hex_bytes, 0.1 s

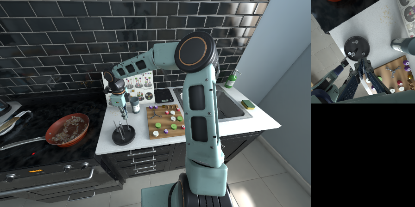R -186 502 443, -1 100 0, 7 0 100, 4. Base. Camera 670, 0 67 74, 100 0 0

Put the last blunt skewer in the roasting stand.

7F3804816800800800FFF800800800
